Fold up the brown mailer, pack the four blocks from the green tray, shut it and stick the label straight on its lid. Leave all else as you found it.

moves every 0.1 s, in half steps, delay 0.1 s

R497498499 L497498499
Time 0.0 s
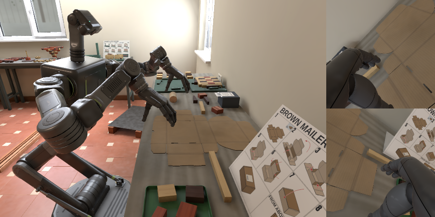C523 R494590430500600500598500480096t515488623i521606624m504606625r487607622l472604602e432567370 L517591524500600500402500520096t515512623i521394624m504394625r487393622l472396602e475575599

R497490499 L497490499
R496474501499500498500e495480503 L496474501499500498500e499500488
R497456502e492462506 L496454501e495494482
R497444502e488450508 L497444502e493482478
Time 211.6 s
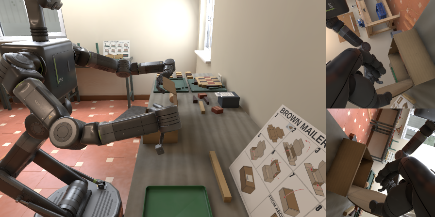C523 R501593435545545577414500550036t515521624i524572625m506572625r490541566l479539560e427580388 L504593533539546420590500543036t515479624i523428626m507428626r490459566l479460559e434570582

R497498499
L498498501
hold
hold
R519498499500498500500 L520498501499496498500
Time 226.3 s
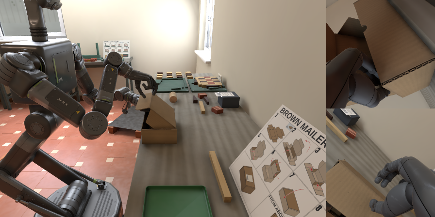C523 R481582486527596497595474516031t515524625i524570626m507570625r490541566l479539559e431592424 L489610508598521507493501600000t516468624i525455624m506455622r490457555l478458551e380614572

Rt500488500i500512500m500512500 Lt499500500i499500500m501500500r500500501
Rt500488500i500512500m500512500 Lt500501500i499499500m500499500r500500501
Lt500501499i501495501m501498500r500499500
Lt501500499m500497500r500500499
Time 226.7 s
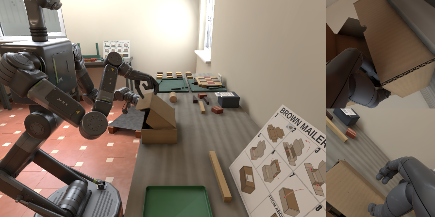C523 R481582486527596497595474516048t515516625i524578626m507578625r490541566l479539559e431592424 L489610508597521507493501600000t516470625i523456624m506454622r490457555l478458551e380614572

Lt501501500i502493501m501495501
Lt501506500i502482501m501484502r500502503l501502502
Lt501512500i502478502m500479503r500502507l500501503
Lt501519499i501473501m500477502r500502505l501502506
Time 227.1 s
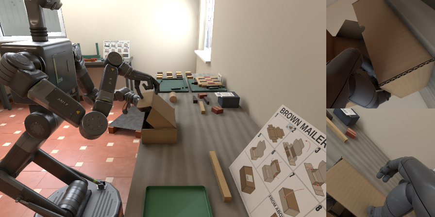C523 R481582486527596497595474516057t515511625i524583626m507583625r490541566l479539559e431592424 L489611508597522507493500600011t515475624i524450626m507447623r490457556l478459551e380614572

Lt501520499i500479500m499482501r500503504l500501504
Rt500499500 Lt500508500i499488499r500502504
Lt499498500i499495499l500500502
Lt499492501
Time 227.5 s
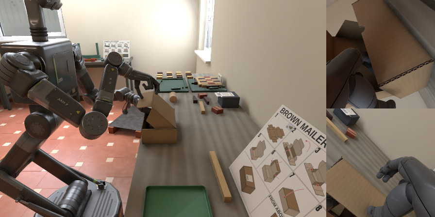C523 R481582486527596497595474516058t515511625i524583626m507583625r490541566l479539559e431592424 L489611507597522507493500600057t516495624i525422626m506422625r490461562l478460556e380614572

Lt500493500r500499501l500500502
Rt500499499 Lt500496500r500499501
Lt500498500r500499501
Lr500500501l501500501
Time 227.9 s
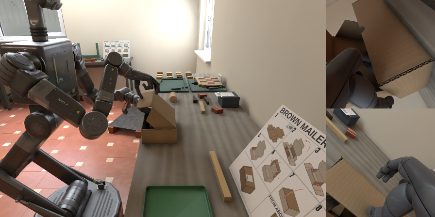C523 R481582486527596497595474516058t515510624i524583626m507583625r490541566l479539559e431592424 L489611507597522507493500600051t515486624i524421625m506421625r490460565l478460559e380614572

Rt500500501 L497498499
Rt500500501 L468490495e465510485
L425482493e418518464
Rt500501500 L399476501e384516458
L396476515e382502472
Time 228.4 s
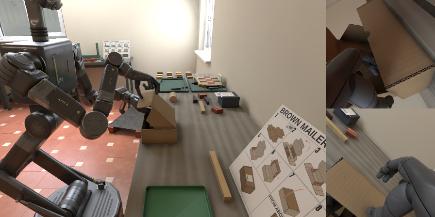C523 R481582486527596497595474516059t515510625i524583626m507583625r490541566l479539559e431592424 L483610507597522507493500600050t515486624i524421625m506421625r490460566l479461559e373616569

L429486548
L470498584
L514500602498502508500
L544494596495506518500e556434624
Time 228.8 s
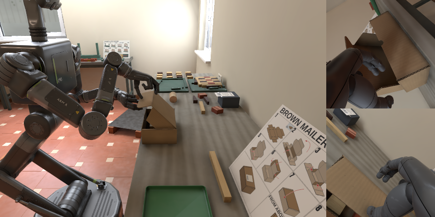C523 R481582485527596497595474516058t515511625i524583626m507583625r490541566l479539559e431592424 L467607516597522507493500600050t515486624i524421625m506421625r490460566l479460559e355612574

L572484577493508529500e600426618
L591476559490512538500e631420597
R501504497502500499500t500499500 L604474546487514545500e642426566
R499508496502500496500 L608476538485514546500
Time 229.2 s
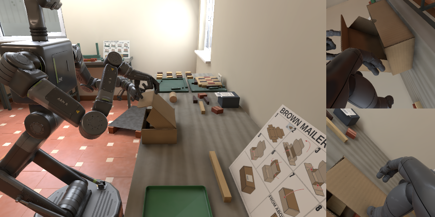C523 R481582486527596497595474516058t515511625i524583626m507583625r490541566l479539559e431592424 L480605533591541499499505600050t515486624i524421625m506421625r490460566l479460559e373597598

R497510495500500493500 L608488516488512542500
R495510496502500492500 L607502490489512537500
R495512496502500492500 L606516471489512534500
R495512496503500493500 L607520466489510534500
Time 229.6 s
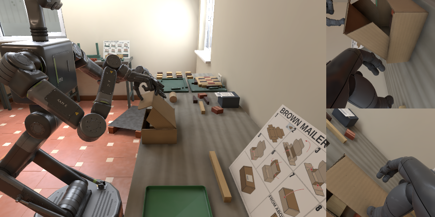C523 R481584486530595498594471516058t515510625i524583626m507584625r490541566l479539559e429594422 L499604538577563488504513599050t515486624i524421625m506421625r490460566l479460559e400590597

R495512496501500494500 L589526449487500538500
R495512496500500493500 L563530428485488542500
R492512496502500492500 L537534412482480541500
R493510497502500492500 L522534400484478540500
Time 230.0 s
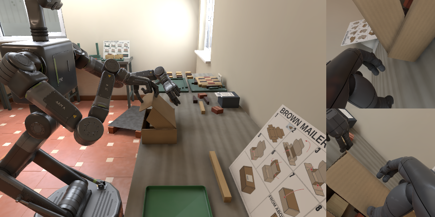C523 R480587485535594499593466516058t515510625i524583626m507584625r490541566l479539559e427596419 L520611527554581478501526597050t515486624i524421625m506421625r490460566l479460559e424587580

R493512497502500492500t500499499 L510530394489492530500
R495512496502500492500 L503520391494514516500
R496508498 L499514389498530504500
Ri499499500 L498510390500536500500
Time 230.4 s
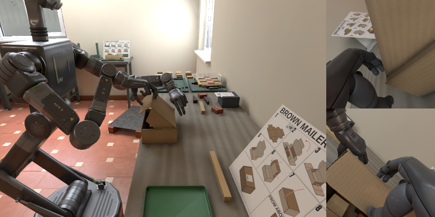C523 R480589485540592500591461516059t515510624i524584626m507584625r490541566l479539559e424599417 L523617508537589473489533594050t515486624i524421625m506421625r490460566l479460559e433586564

R503500498502500489500 L488506421500528500500
R508500497505500475500t500500501 L478500464
R508508497503500469500 L479498495
R506518498502500472500t500502501 L488498503
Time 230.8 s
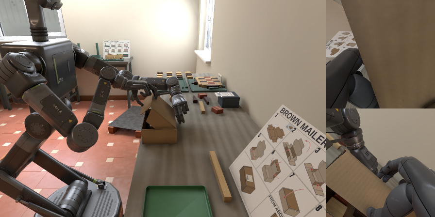C523 R481590485548588501587452515060t515508624i523583626m507584625r490541566l479539559e422600414 L521620488530589465509533594050t515486624i524421625m506421625r490460566l479460559e439582552

R503532498504500481500t500503500e473514470
R499542498502500489500e474512476
R496546498502500492500t500501500i501500500e472514480
R493548500502500492500e470516484
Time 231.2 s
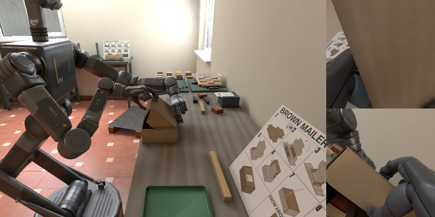C523 R482595484560580503579440513057t515511624i523583626m507584625r490541566l479539559e416603409 L520620489530589466508534594050t515486624i523421625m506421625r490460566l479460559e438583553

R489548498502500489500
R484546498503500486500
R487536499502500489500
R496518498501500494500
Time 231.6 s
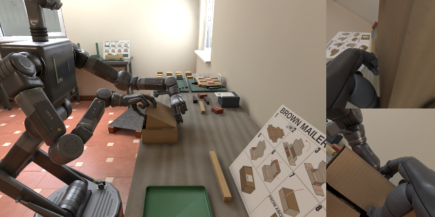C523 R480604484566575504574434513059t515510624i524584626m507584625r490541565l479539559e409607406 L519620489530589466508534594050t515486624i523421625m506421625r490460566l479460559e438583553

Rr500499501
Rm499499500 Li501500500
Ri499498499
R502500499501500504500i499497499
R506500498501498516500i499497500
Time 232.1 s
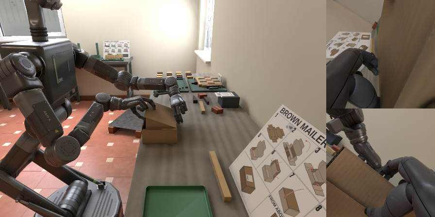C523 R479606484568573505572432512060t515509624i524584625m506584625r490540566l479539559e407607405 L520620489530589466508534594050t515486624i523421625m506421625r490460566l479460559e438583553

R511500498502496528500t501503500
R512502497501496533500m501500500
R511502498499496534500r499501501e532480505
R506500498499496534500e534478508 Li501500500
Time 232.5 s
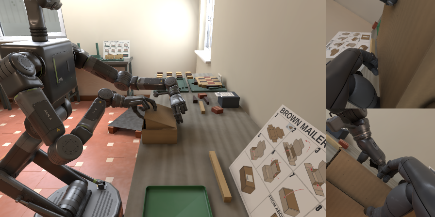C523 R480606484556582507581443513058t516510624i523583625m506583625r490539565l479539559e411606406 L520620489530589466508534594050t515486624i523421625m506421625r490460566l479460559e438583553

R502500499498498536500t500502500
R499500498495500535500m499500500
R497500499495500535500t499499500
R496506501495500535500i500499500r501500500
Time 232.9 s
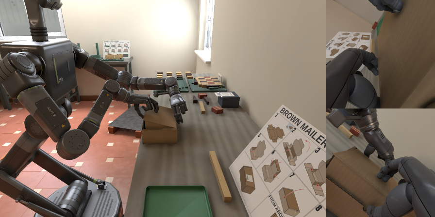C523 R480607484535594506592465516056t516512624i523582625m507584625r489540566l479539559e417602409 L520620489530589465508534594050t515486624i524421625m506421625r490460566l479460559e438583553

R496512501494500531500m500499500
R494516499496500519500i501499500
R494516499m500498500
R494518499501500504500
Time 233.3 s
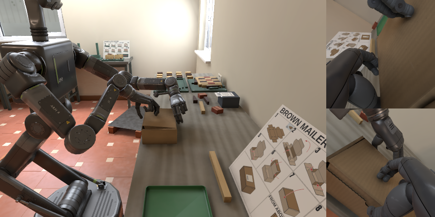C523 R479609484516599502597484516058t515511624i523583625m506585625r490540566l479539559e421600413 L520620489530589465508534594050t515486624i524420625m506421625r490460566l479460559e438583553

R497516499
Ri500501500m500497500
hold
Rm500497501 Li501501501
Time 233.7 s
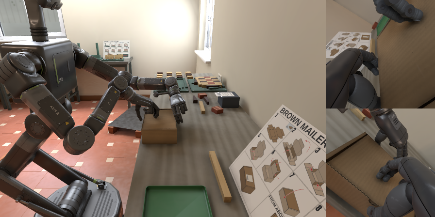C523 R479612484514599503598486516058t515511624i524582625m506585625r490540566l479539559e420601413 L519620489530589466508534594050t515486624i524420625m506421625r490460566l479460559e438583553

Rm500496501
hold
Li500501500
R497502499t500501500i499499500m500496500 L497498499t500499500i500504499m500501500
R498472497t500507500i499493500m500492500 Lt500493500i499507499m500506500
R497430492498498501500i500493500m500491499e533472502 Lt500490500m500510500
R497426492t501513499i500494500r500500498l500500499 Lt500496500i500505500m500505500
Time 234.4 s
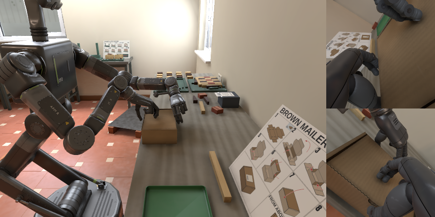C523 R479610484514599502598486517054t515512624i524581625m506581626r490540566l479539559e421601413 L519620489530589465508534594046t515484624i524423625m506422625r490460566l479460559e438583553

R497460495t500499500i500499500m500499500r500500499l500499500 Lt500497500i500505500m500504500e507484517
Rt500502500i500496500m500497500l500500501 Li500501500m500501500e512474528
Rt500508498i500495499m500495499l501500500 Lt501488498i500505499m500506499r500499499l500500499e515468529
Rt499500500i500499500m500499500r500500501l500501500 Lt502476493i499511497m500512496r500500497l500500497e513468523
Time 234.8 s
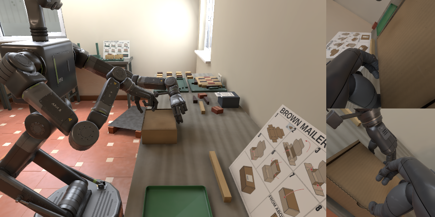C523 R478601483514599502598486517042t515518624i524575625m506575625r491540565l479539559e425597413 L519620489530589466508533594034t515478624i523429625m506429625r490460566l479460559e439580556

Rt500503500i500499500m500499500 Lt502472491i499514497m500514495e514466520
Rt501513497i499493499m500493498r499500498l500500498 Lt499508502i501498501m500496501r500500501l500501501e514466517
Rt500501500i500500501m500499500r499500500l500499500 Li502492503l500500502e513466513
Rt500496501i500501501 Li502489503m500490504l500500502e514464510
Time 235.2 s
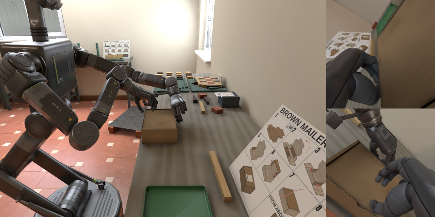C523 R478601483514599502598486517031t515525624i523571625m506571624r490540566l479540559e425597413 L519620489530589466508533594001t517456619i523439623m506440622r491460564l479461557e442574561

Rt499491502l500500501 Ll500500501e513464508
Ri500501500 Li500496500e512466504
Lt500501500i500498500e513466501
Li500499500e512466499
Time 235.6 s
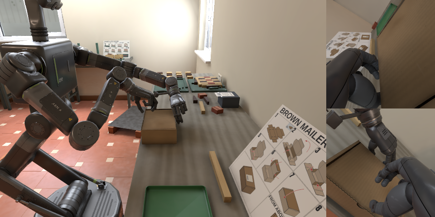C523 R478601483514599502598486517035t515522624i523572626m506572625r490540566l478539559e425597413 L519620489530589466508534594031t515475624i524428626m506431626r491460566l479461559e444566563

Li500501500e511468498
Le511468495
Li500502499e512468492
Li500502499e510468490
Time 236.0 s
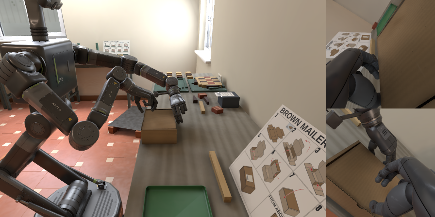C523 R478601483514599502598486517036t515521624i523572626m506572625r490540566l478539559e425597413 L520620489530589466508534594031t515475624i524428626m506431626r491460566l479461559e447559563

Li500502499e509470489
R498488487502496499500 L499482503i500502500e508466494
R497464456502490499500 L507446517e506454508
R494444424502484499500 L513414533
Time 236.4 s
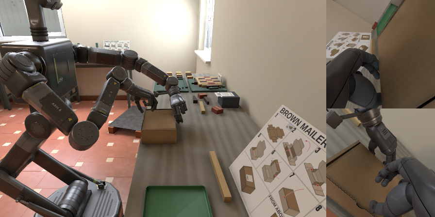C523 R478601482514599502597486518036t515521624i523572626m506572625r490540566l478539559e425597412 L520619489530589465508534594030t515475624i524430625m506431626r491460566l479461559e448552562

R492442406502480499500 L510402539499496498500
R493448401501478497500 L501408548494486499500
R492450404501478497500 L483420557489470498500
R493450401502476499500 L468428570483458497500
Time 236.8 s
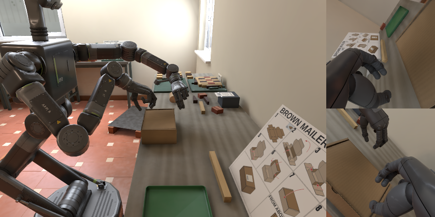C523 R478590465515599505594485531036t515521624i523572626m506572625r490540566l478539559e422592396 L522601497532588465504535594030t515475624i524431625m506431626r491460566l479461560e447540571

R491450402502470499500 L458434577479452497500
R491452402501466497500 L456438574479448497500
R491452402502460496500 L456444566479446497500
R493452401503456498500 L457450558478446496500
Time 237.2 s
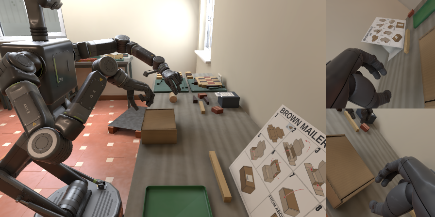C523 R477580444515598509585483550036t515521624i523572626m506572625r490540566l478539559e413584377 L515587513546583467475547584030t515475624i524431625m506431626r491460566l479461560e432532595

R493450401503454498500 L462456550476446497500
R493458418502460496500 L465462541476444497500
R494476456501478497500 L468466534478444496500
L468466531478442496500
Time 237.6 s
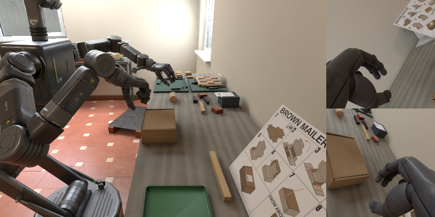C523 R476570424514598515566479572036t515521624i523572626m506572625r490540566l478539559e405576365 L507577523559577475447560559030t515475624i524431625m506431626r491460566l479461560e417535608

L468466531478442496500
L470468530478442496500e507504495
L471468529479442497500e521498485
L474472522482450498500
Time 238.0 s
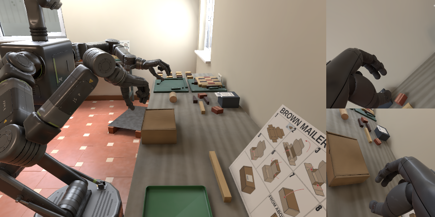C523 R475569423514598515563479574036t515521624i523572626m506572625r490540566l478539559e404575364 L501570531569572489431569523030t515475624i524431625m506431626r491460566l479461560e414539610

L485484513489472498500
hold
hold
hold
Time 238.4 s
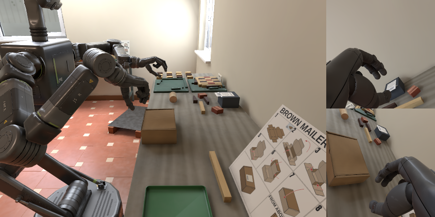C523 R475569423514598515564479574036t515521624i523572626m506572625r490540566l478539559e405575364 L497567534571570499430571500030t515475624i524431625m506431626r491460566l479461560e417539608

hold
hold
R497498502 L502498499
hold
hold
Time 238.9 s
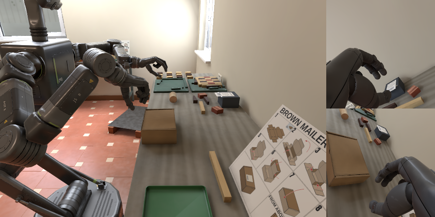C523 R475569423514598515564479574036t515521624i523572626m506572625r490540566l478539559e405575364 L498567534571570499430571501030t515475624i524431625m506431626r491460566l479461560e417539608

hold
B502502500
B510510500
B521521499
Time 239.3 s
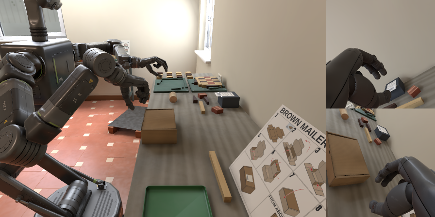C523 R475569423514598516564479574036t515521624i523572626m506572625r490540566l478539559e405575365 L498567534571570499430571501030t515475624i524431625m506431626r491460566l479461560e417539608

B530529499
B533533499
B530530500
B522522500
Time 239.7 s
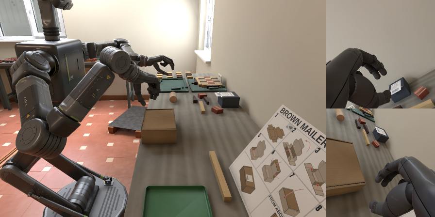C523 R487569435514598515564480574036t515521624i523572626m506572625r490540566l478539559e417576376 L510567545571570499430571501030t515475624i524431625m506431626r491460566l479461560e429539619

R488496489502500499500 L489488488502500499500 B510510500
L487488487
hold
R498498497
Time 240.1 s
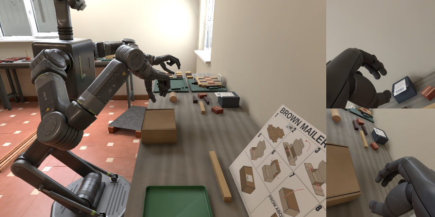C523 R493569441513598515564480574036t515521624i523572626m506572625r490540566l478539559e421575381 L516567551571571499429571501030t515475624i524431625m506431626r491460566l479461560e436539625

hold
L508506509
hold
hold
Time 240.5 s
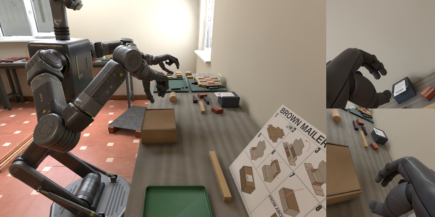C523 R493569440513598516564479574036t515521624i523572626m506572625r490540566l478539559e422576381 L516567550571571499429571501030t515475624i524431625m506431626r491460566l479461560e435539624

hold
hold
R498508501e499504496 L500508500e497536502
R501524502e499514491 L501524502e495582503
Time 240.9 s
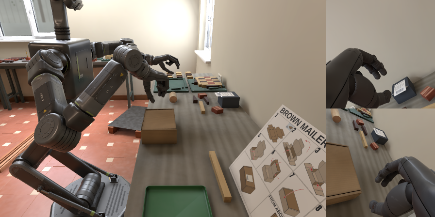C523 R493569440514598516564479574036t515521624i523572626m506572625r490540566l478539559e422575381 L516567550571570499430571501030t515475624i524431625m506431626r491460566l479461560e435539624

R501540502e499528488 L501542502e495614503
R500550500501500502500e498538487 L501552502500500500500e494622499
R500558500e494542487 L501560502e493624497
R500552500e498540489 L498552501500500500500e497606495
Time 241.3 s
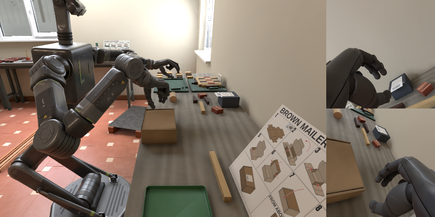C523 R493577440513598516564480574036t515521624i523572626m506572625r490540566l478539559e421581379 L516575550570571499429570501030t515475624i524431625m506431626r491460566l479461560e434559625

R497544499e500538490 L497544499e499594496
R497538499e503538491 L498538501e503588493
R498538501e505536489 L498538501e502592492
R498538501e504536488 L498538501e501600487
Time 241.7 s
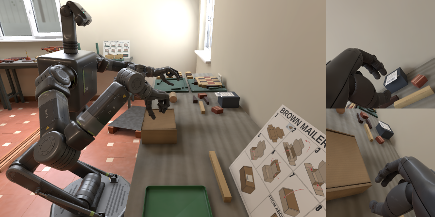C523 R493588440513598516564480574036t515521624i523572626m506572625r490540566l478539559e421589377 L516586550570571499429570501030t515475624i524431625m506431626r491460566l479461560e434580624

R496530501499500498500e507532488 L497530499e503602483
R496514501e507520488 Le504592478
R496500501e504504492 L496498501501500497500e501560480
hold
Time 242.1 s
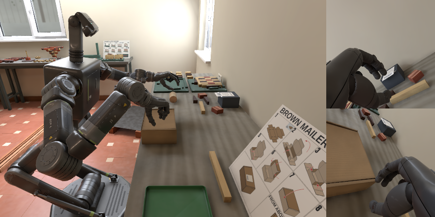C523 R493595440513598516564479574036t515521624i523572626m506572625r490540566l478539559e422596374 L516592550570571499429570501030t515475624i524431625m506431626r491460566l479461560e435600621

hold
hold
hold
L536506514499496498500
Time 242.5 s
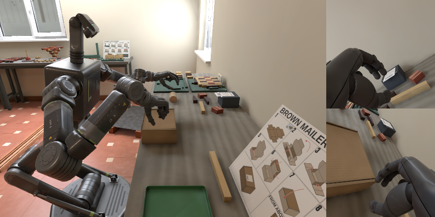C523 R492594440513598516564479574036t515521624i523572626m506572625r490540566l478539559e422595374 L516591550571570499430571502030t515475624i524431625m506431626r491460566l479461560e434603620

L571510529499494496500
L588512537498492494500
L586510538500492493500
R498498501 L586510538500492493500e519504485
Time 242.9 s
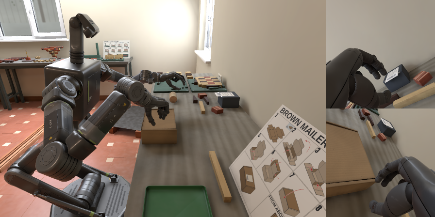C523 R493594440513598516564479574036t515521624i523572626m506572625r490540566l478539559e422595374 L528593555572569502431572499030t515475624i524431625m506431626r491460566l479461560e436605618

L588510537500492493500e524502481
L587512535500494493500
L586514534500494493500
L586520531498494494500
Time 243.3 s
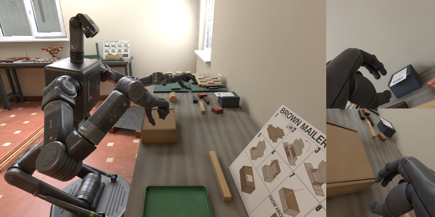C523 R493594440513598516564479574036t515521624i523572626m506572625r490540566l478539559e422595374 L546596563575566506435575495030t515475624i524431625m506431626r491460566l479461560e440605614

L586528526499494496500
L583540519e534510458
L576544511e534508458
L545530506e521506471
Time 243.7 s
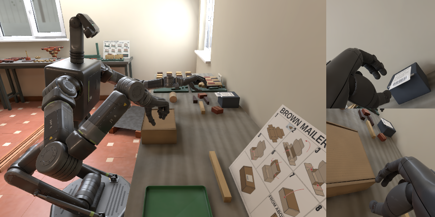C523 R493594440513598516564479574036t515521624i523572626m506572625r490540566l478539559e422595374 L564602569577564508437577493030t515475624i524431625m506431626r491460566l479461560e447608606

L516512502
hold
hold
L498498501
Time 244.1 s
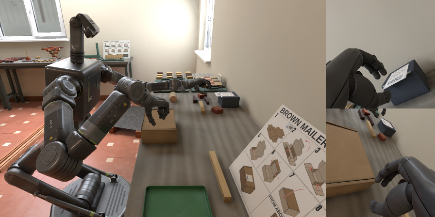C523 R493594440513598516564479574036t515521624i523572626m506572625r490540566l478539559e422595374 L570606569577563508437577493030t515475624i524431625m506431626r491460566l479461560e450609602

hold
hold
L499496503
hold
hold
